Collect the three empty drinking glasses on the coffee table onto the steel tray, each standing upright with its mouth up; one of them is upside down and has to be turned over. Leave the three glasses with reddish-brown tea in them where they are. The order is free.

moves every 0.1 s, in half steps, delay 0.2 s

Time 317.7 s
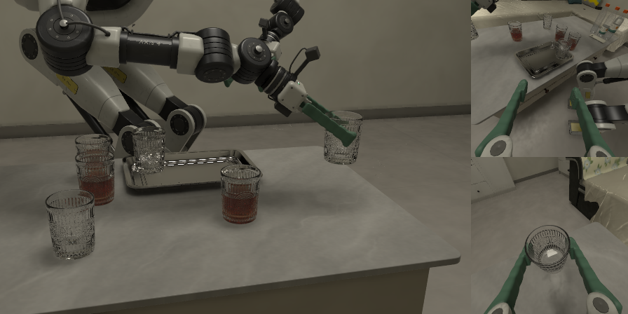C520 R561580516582557498498499400076e421533500 L508577616459556428413500550096e547500740

R417504566500472500500
R415506567500470500500
R417508566500470500500
R417510566502472499500
R415512567503472500500
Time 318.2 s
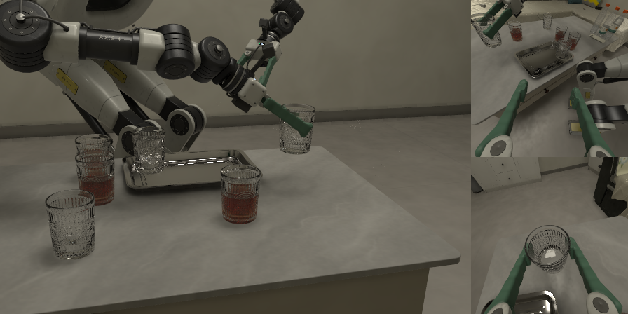C520 R535581535579557522527499404076e400529493 L508577616459556428413500550096e547500740

R417512566501472502500
R417512563500472500500
R415514564500472500500
R423512558500474500500
R437510549500478500500
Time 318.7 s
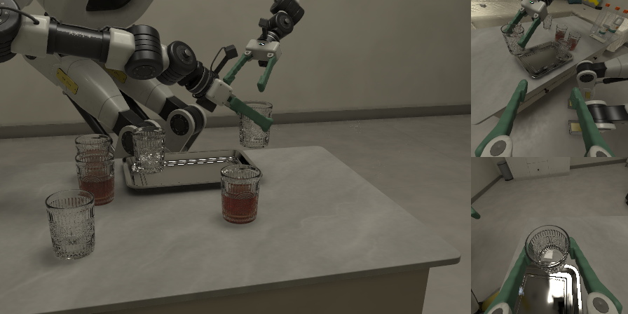C520 R515584551572557540549500413076e390526491 L508577616459556428413500550096e547500740

R453508537501484502500
R469504525501488502500
R481502512
R494502505
R498500501
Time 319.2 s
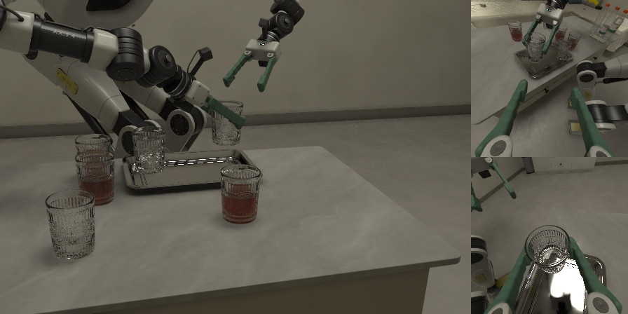C520 R499587563563557552564500423076e384523490 L508577616459556428413500550096e547500740

hold
hold
R500508500
R500522500
R500538500500500497500
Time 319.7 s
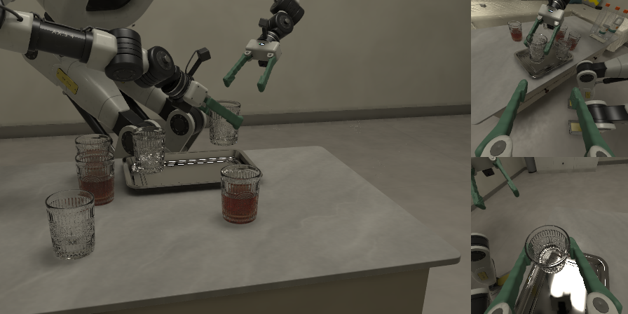C520 R499587564563557553564500423076e384523490 L508577616459556428413500550096e547500740

R498548501
R498548501
R500538500
R500528500
R500518500
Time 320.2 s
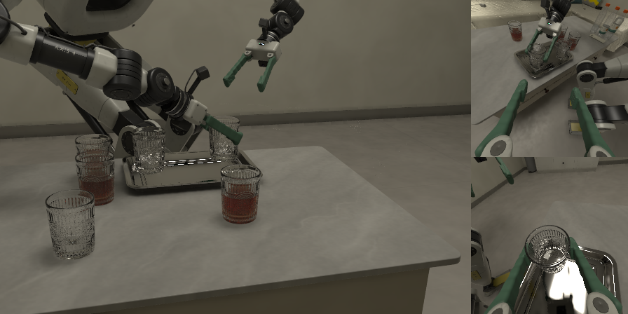C520 R499599564564556553564500423076e384528495 L508577616459556428413500550096e547500740

R500508500
R500502500
hold
hold
R500502500500498500520
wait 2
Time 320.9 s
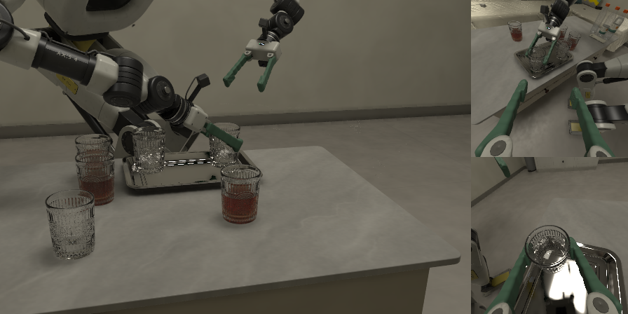C520 R499602564564556553564500423076e384529496 L508577616459556428413500550096e547500740

hold
hold
hold
hold
hold
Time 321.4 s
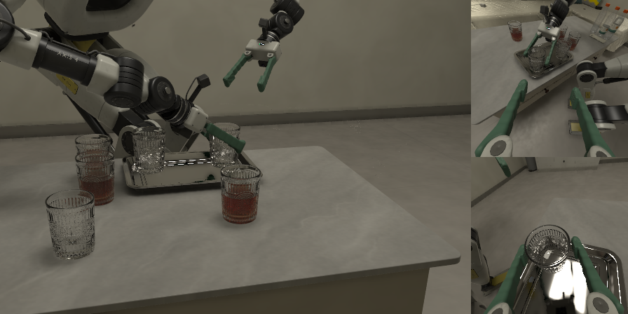C520 R499602564563556554565500424096e385529496 L508577616459556428413500550096e547500740

R491486492500506500500
R480470480500512500500
R465458462500522500500
R456454443500532500500
R451458434500536500500
R450466430500538500504
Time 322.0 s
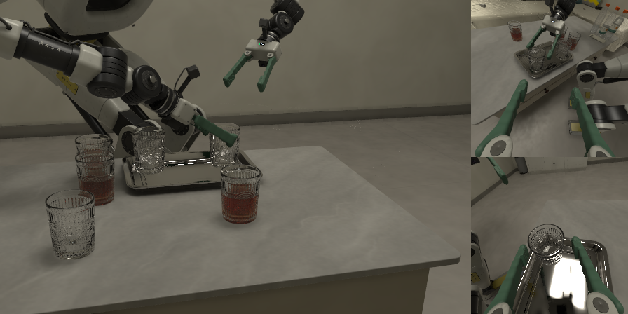C520 R493595558569557545555500416096e377524494 L508577616459556428413500550096e547500740

R452474429500538500500
R452480429502538499500
R452484426502540499500
R451486424500540500500
R452488426498538501500e469462499
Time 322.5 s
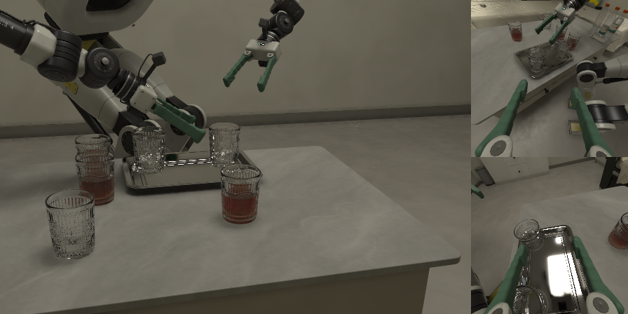C520 R478587537580557517519501402100e356506491 L508577616459556428413500550096e547500740

R451490424498538501500e474466500
R449492426499540498500e477476506
R449494426499540498500e477484510
R451496424498540501500
R451496424498540501500
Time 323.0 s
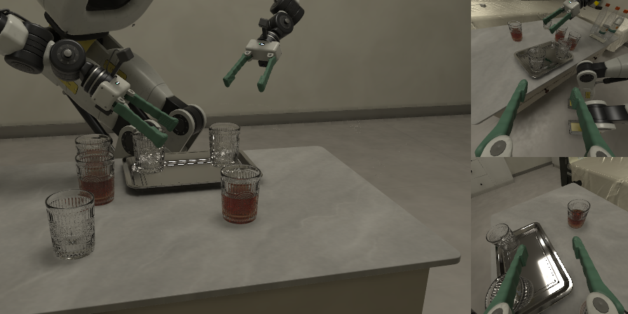C520 R466584519581558491488502401100e350498490 L508577616459556428413500550096e547500740

R451496424500540500500
R451498424498540501500
R449498426498540501500
R449498426498540501500
R448498424498540501500
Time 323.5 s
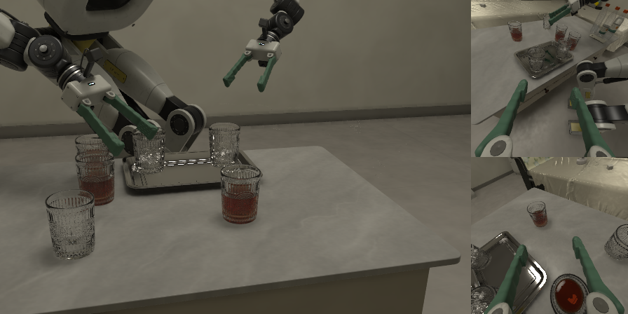C520 R451582497571559461450502413100e345494492 L508577616459556428413500550096e547500740

R448500424498540501500
R449500423498540501500
R449500426498540501500e501512504
R454500432498538501500
R457502439498534501500
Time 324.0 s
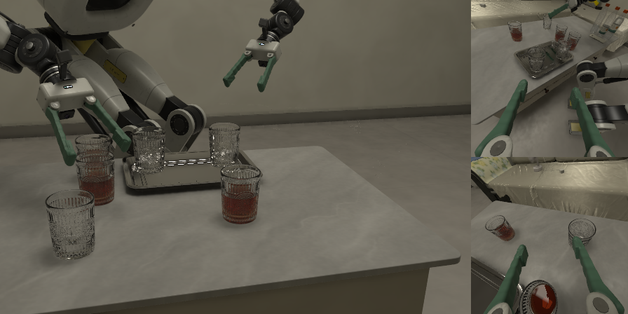C520 R439582478554559440425501433100e344494493 L508577616459556428413500550096e547500740

R463502450498528501500
R471500459500522500500
R481500472501516502500
R487500480500510503500
R494500489
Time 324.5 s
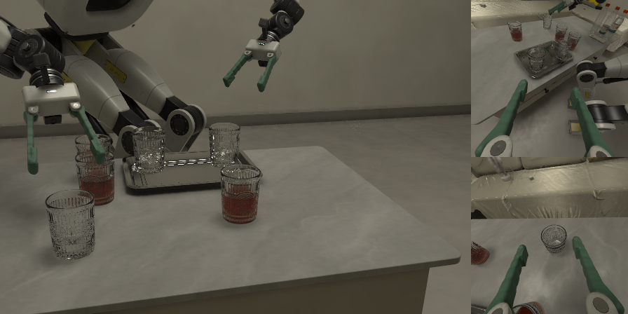C520 R429582464536560428410501455100e345494493 L508577616459556428413500550096e547500740

R498500497500502500500
hold
hold
R504510492
R508522484
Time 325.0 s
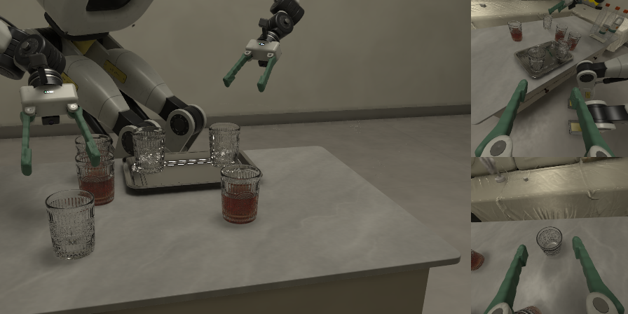C520 R428582463534560428409500458100e345494493 L508577616459556428413500550096e547500740

R512540470
R516554459
R519556457
R518552461500498500500
R514542466
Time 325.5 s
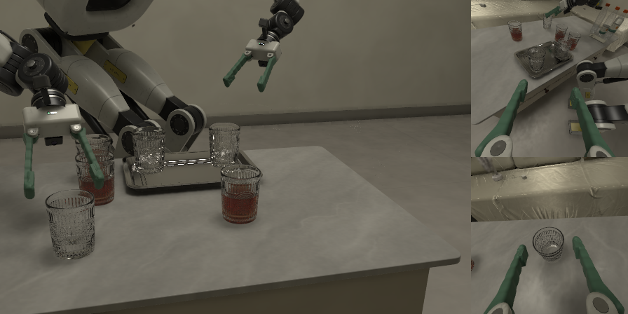C520 R431592455534559427409500458100e347498494 L508577616459556428413500550096e547500740

R510534474
R506522482
R504514489501500502460
R502508496500500500460
R502504499502500499460
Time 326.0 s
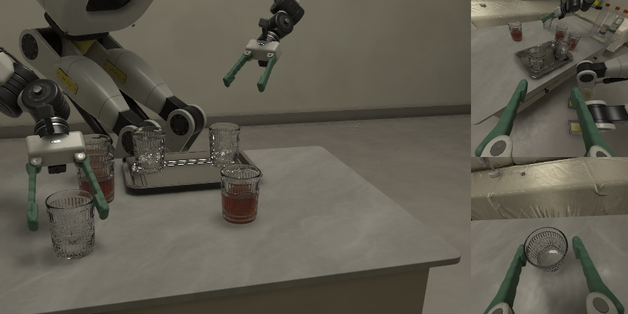C520 R434601448534559427410500457100e349505495 L508577616459556428413500550096e547500740

R502500499502500499460
R500498497500500500469
hold
R500500500
hold
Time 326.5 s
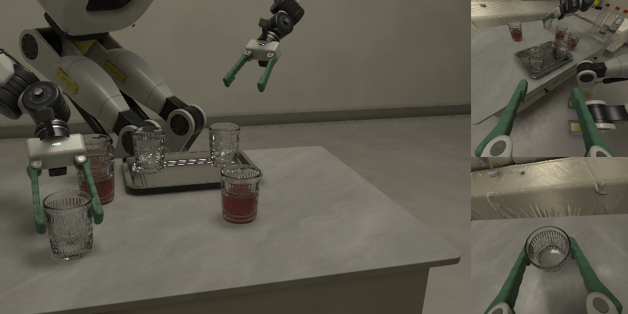C520 R434602447535560427410500457077e350505495 L508577616459556428413500550096e547500740

hold
R501482502500494500500
R504462505500488500500
R511442514500480500500
R519430528500472500500
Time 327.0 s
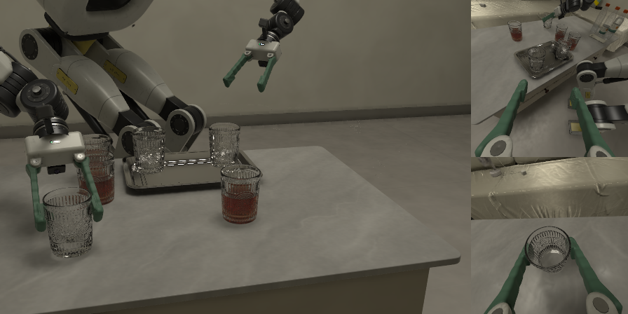C520 R434600447537559428411500454077e349504494 L508577616459556428413500550096e547500740

R529436543500466500500
R536450556500464500500
R538462562500464500500
R542470566500462500500
R544478572500462500500
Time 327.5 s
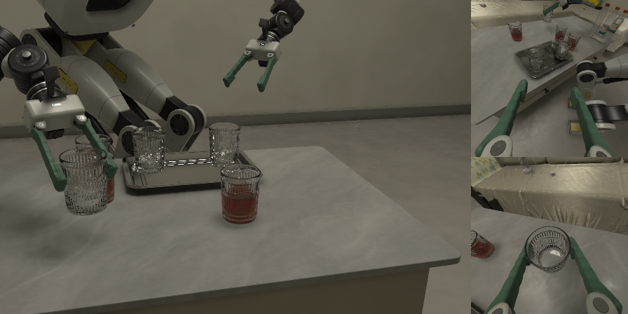C520 R441584458555560442427500431077e351483484 L508577616459556428413500550096e547500740

R545484574500464500500
R547488575502464499500
R546492578502462499500
R547494580500462500500
R549496581500462500500
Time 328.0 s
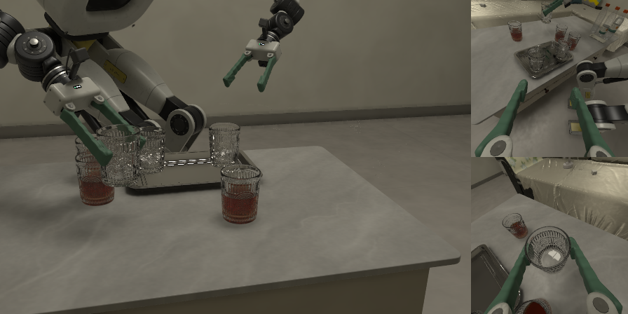C520 R454580478571560464455500411077e353478481 L508577616459556428413500550096e547500740

R549498581502462499500
R550500583502462499500
R548502584501462502500
R547502583501462502500
R546502581500462500500
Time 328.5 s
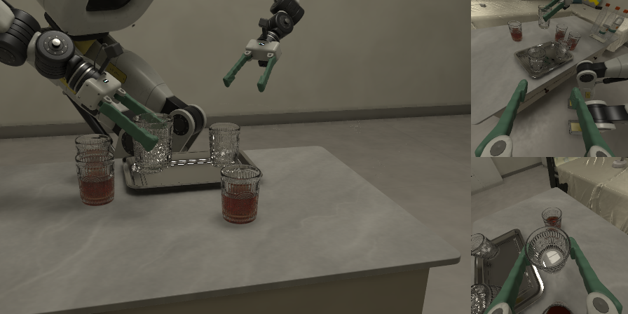C520 R467579500580559491489500401077e353482482 L508577616459556428413500550096e547500740

R545504579500462500500
R543506578501462502500e524546504
R544508575501464502500e531550504
R541510572500464500500
R538514567500464500500
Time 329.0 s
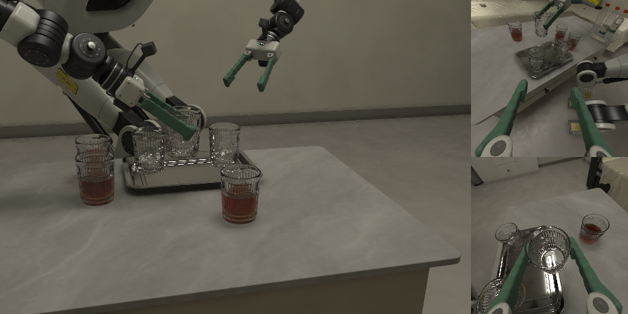C520 R479581522578560518523500403077e356494484 L508577616459556428413500550096e547500740

R530518555501466502500
R521520540501472502500
R513518523500480500500
R506514511500488500500
R501508504
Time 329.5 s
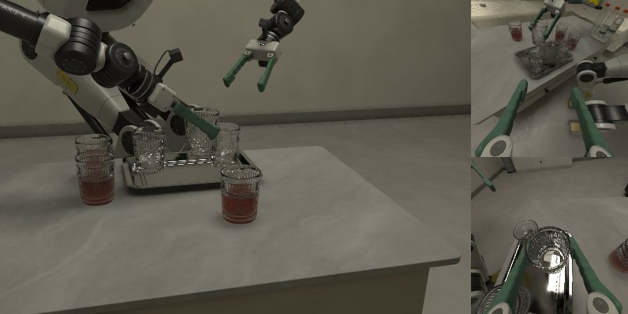C520 R487585537569560541551500414077e366507486 L508577616459556428413500550096e547500740

hold
R500500500
hold
R499502498
R499514498
R500530500
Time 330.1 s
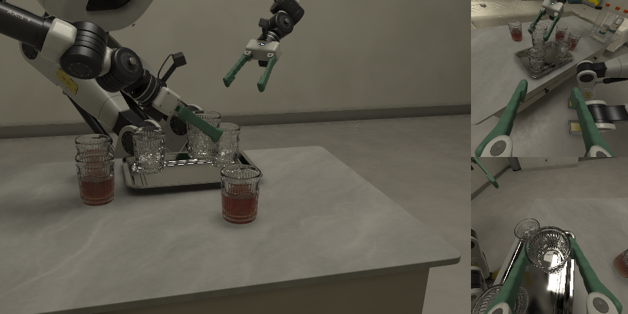C520 R488587538568560543554500416077e368510486 L508577616459556428413500550096e547500740

R500542500
R500548497500500500500
R500544497
R500536500
R498524501
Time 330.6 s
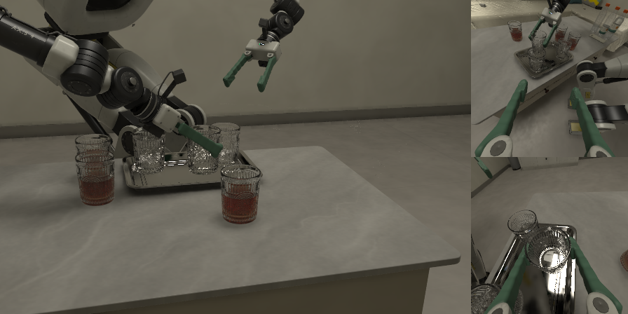C520 R488597538568560543554500416077e369514489 L508577616459556428413500550096e547500740

R499514498500500500500
hold
hold
hold
R500504500501500502518
hold
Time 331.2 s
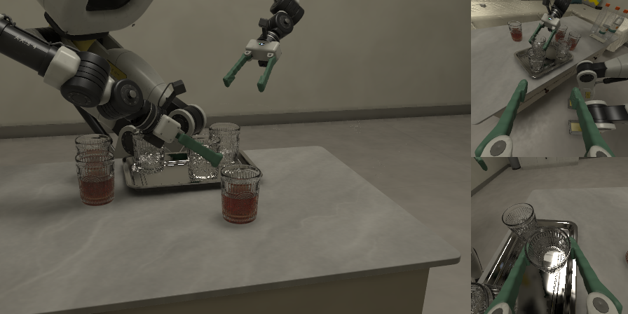C520 R488602538568559543554500416077e370518491 L508577616459556428413500550096e547500740

hold
hold
hold
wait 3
R492488496
R485476491
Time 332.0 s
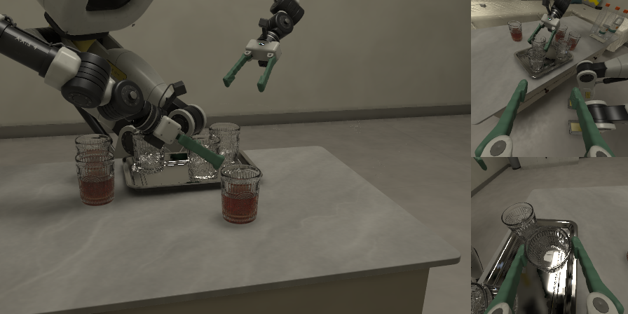C520 R488602538568559544554501416095e371518491 L508577616459556428413500550096e547500740

R474456483
R463440476
R455430472
R454426470
R455428472
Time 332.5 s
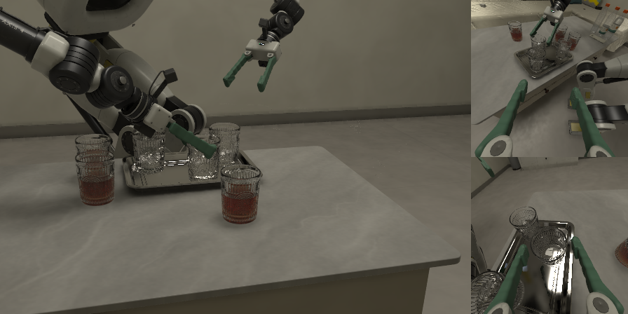C520 R482593534567560543554500416095e365508487 L508577616459556428413500550096e547500740

R459434474500500500516
R470450481
R481468489
R492486496
R499496498
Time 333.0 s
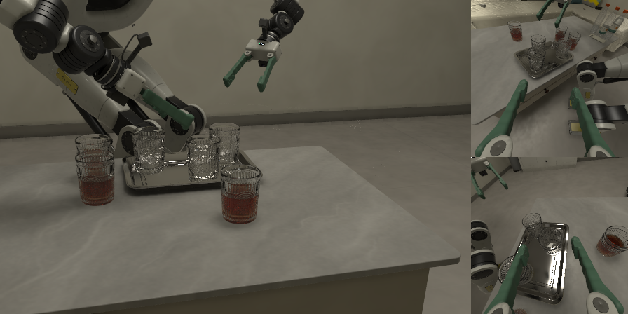C520 R471575527567560543554500416096e359482479 L508577616459556428413500550096e547500740

hold
hold
hold
hold
hold
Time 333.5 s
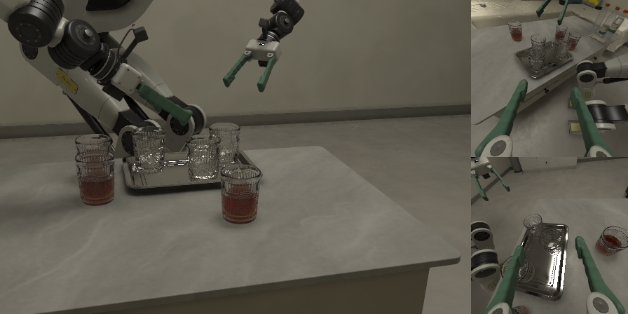C520 R470573526567560543554500416111e359479478 L508577616459556428413500550096e547500740

hold
hold
hold
hold
hold
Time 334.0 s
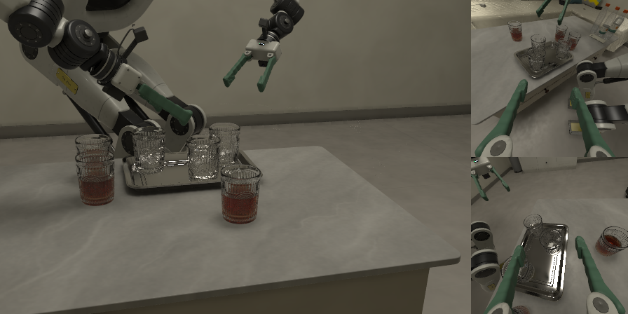C520 R470573526567560543554500416111e359479478 L508577616459556428413500550096e547500740

done
